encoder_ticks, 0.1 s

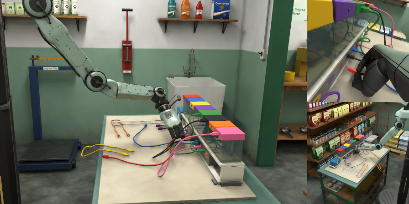R joints 1 29 51 -44 -73 121, 718 -153 45, 38 -10 -92, -23 -97 1, 0, tips 24 46 129, 25 64 131, 8 54 75, -14 52 67. Torso joints 821. Base. Camera 31 -1440 595, 37 90 -24, 93 -37 2
2055,2382,2631,1549,1213,3422,0,24,46,129,25,64,131,8,54,75,-14,52,67,821,0,0,2048

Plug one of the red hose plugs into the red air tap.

2058,2398,2599,1546,1225,3453,0,27,73,110,31,38,111,8,55,75,-14,51,67,821,0,0,2048
